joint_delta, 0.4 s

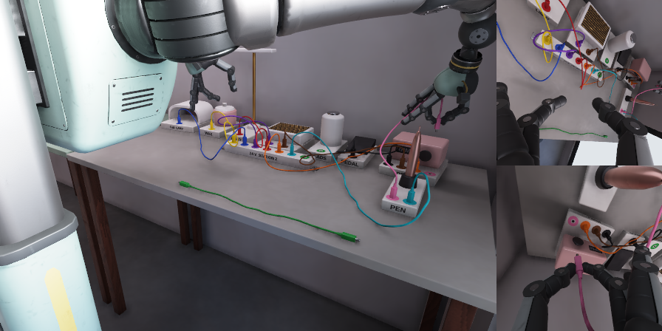R joints 103 46 -112 43 -68 25 -18, 711 -506 964, 33 16 -93, -35 93 4, 4, tips 0 -12 143, 23 88 141, 0 10 146, -23 79 145. L joints 127 33 -114 134 -52 -11 -55, 481 32 1023, 45 -33 -83, 30 -82 49, 39, tips 0 30 145, 23 -102 130, 0 -28 147, -23 -103 129. Torso joints 690. Base. Camera -255 -529 1180, 77 50 -39, 54 -84 -1

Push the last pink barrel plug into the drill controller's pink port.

R497490487470502516482496t500537472i500502500m500449451r500500499 L500500500500500501500501t500500500i500500500m500500500r500500500 B500500500
